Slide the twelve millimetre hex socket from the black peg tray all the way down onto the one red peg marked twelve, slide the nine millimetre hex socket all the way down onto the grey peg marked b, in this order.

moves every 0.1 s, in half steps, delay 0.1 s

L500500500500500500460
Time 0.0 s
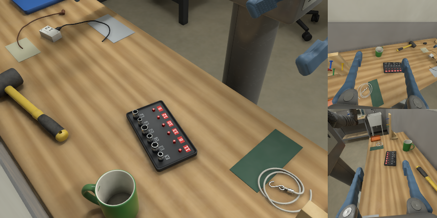C548 R458594440558545432424499435124e451623535 L536567344418553478472497596124e644592340

L498502501500500500460
L497506502500502500460
L483520506499508498500
L465540512499518498500
L445562517498528497460
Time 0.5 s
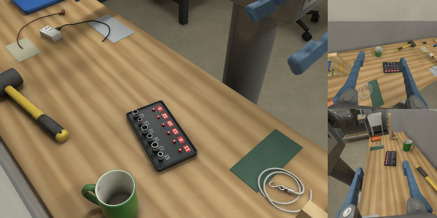C548 R458594440558545432424499435124e451623535 L534568344418553479474498597098e644593340

L430580523498536497460
L420590527498542497460
L417596529498544497472e449564505
L416598527498546497500e442562504
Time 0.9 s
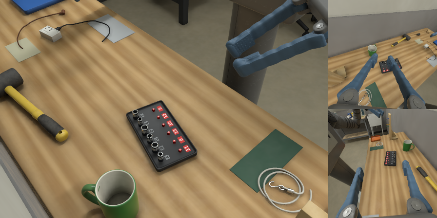C548 R458594440558545432424499435124e451623535 L523581348416555496494499600027e639601340

L416598527497544495500e438556502
L417600529497544495500
L420600529497544495500
L423604527497544495500
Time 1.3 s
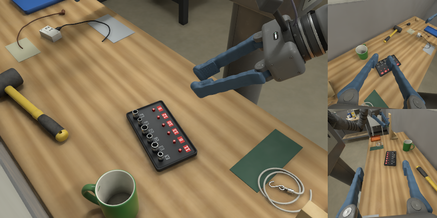C548 R458594440558545432424499435124e451623535 L510597352419557516519500598026e629610340

L427606525498544497500
L433612524498544497500
L439614523498544497500e432534508
L446618518497544495500e432528508
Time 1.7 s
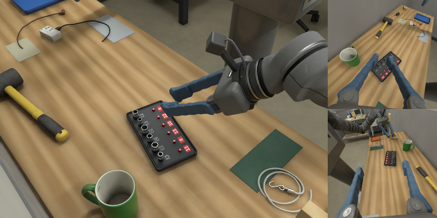C548 R458594440558545432424499435124e451623535 L498614356427559534543501590026e619616341

L453622519497544495500
L460616515497542495500
L468604512498538497500
L477578509498528497500
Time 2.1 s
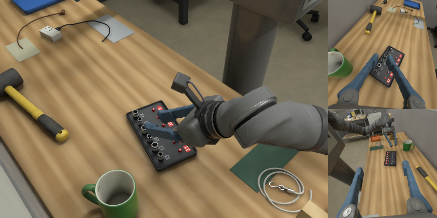C548 R458594440558545432424499435124e451623535 L490633359439562550564500577026e608620342

L485550507
L493524504497508499500
hold
L500504500
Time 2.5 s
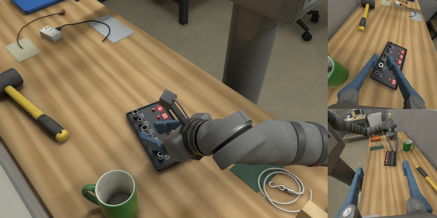C548 R458594440558545432424499435124e451623535 L488641360445563556571500570026e603621342

hold
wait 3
L500502500
L500506500502502499500
L501518502504508502500
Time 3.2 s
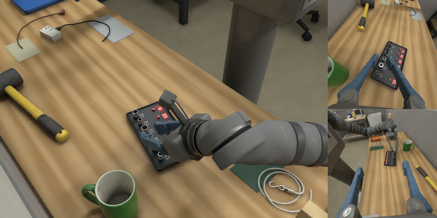C548 R458594440558545432424499435124e451623535 L488642360446563556572500570026e602621342

L501530502505514504500
L503542501505516504500
L501546502505516504500
L501542502
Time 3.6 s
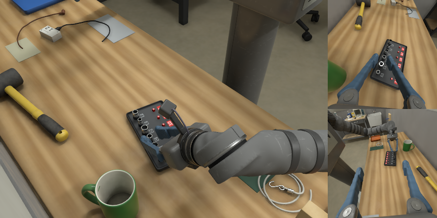C548 R458594440558545432424499435124e451623535 L488647361449560561576500565026e601621343

L501532502
L500520500
L500512500
hold
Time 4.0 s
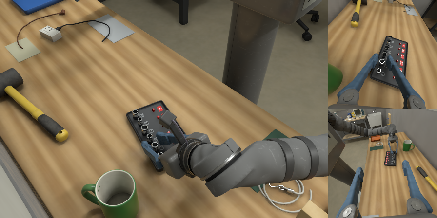C548 R458594440558545432424499435124e451623535 L488652361450559563579500562026e600623344

hold
L500502500500500500474
hold
hold
hold
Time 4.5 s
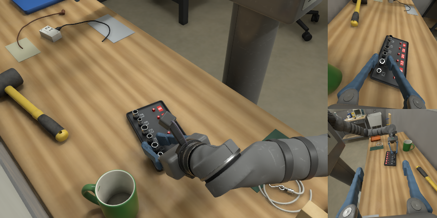C548 R458594440558545432424499435124e451623535 L488652361450559563579500562024e600623344

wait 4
L500498500
L500496500
L500490500
L500480500
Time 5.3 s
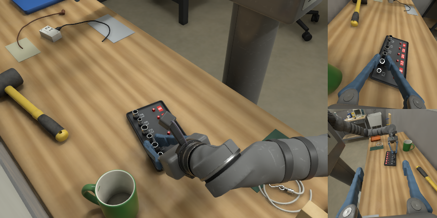C548 R458594440558545432424499435124e451623535 L488652361450559563579500562015e600623344

L500464500e497494495
L500448500
L500438500
L500438500
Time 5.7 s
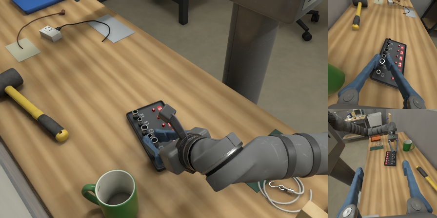C548 R458594440558545432424499435124e451623535 L488646361450559563578500562015e600622343

L500452500
L500470500
hold
hold
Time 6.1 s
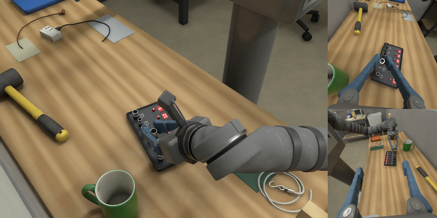C548 R458594440558545432424499435124e451623535 L488639361450559563579500562015e599619341

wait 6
L499500503
L501500509
L500502516
L502504527500494500500
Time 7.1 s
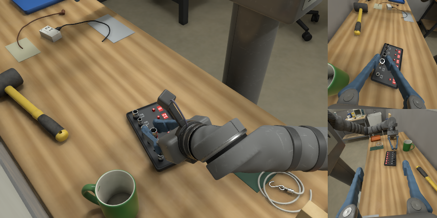C548 R458594440558545432424499435124e451623535 L488639361450559563579500562015e599619341

L501506537500488500500
L502506546500478500500
L502508550500468500500
L501508553500462500500e550548540
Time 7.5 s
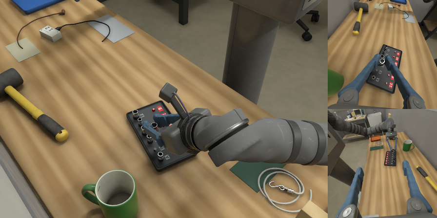C548 R458594440558545432424499435124e451623535 L488639366447560560575500566015e602622343

L501508553499458503500e548550546
L501506553499456503500e544550546
L501506553499456503500
L502506555501456502500
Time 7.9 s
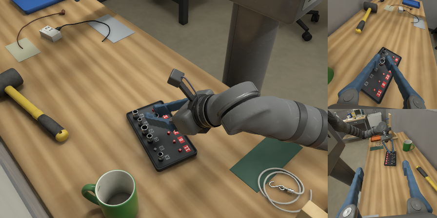C548 R458594440558545432424499435124e451623535 L488641375435560547559501581015e610629349

L501508553501456502500
L501516544500456500500
L502524534500458500500
L501528521500466500500
